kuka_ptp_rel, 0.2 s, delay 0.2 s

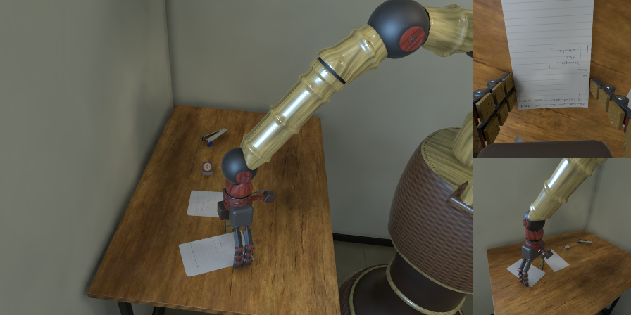R joints -65 43 31 67 0 39 -5, 322 615 11, 0 0 -100, 94 -35 0, 105. Torso joints 219. Camera -174 1039 834, 60 -50 -62, -62 -78 3

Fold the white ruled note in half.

PTP_REL {A1 -0.04, A2 -0.11, A3 -0.10, A4 0.00, A5 -0.04, A6 0.31, A7 -0.37}
GRIP(88.4)
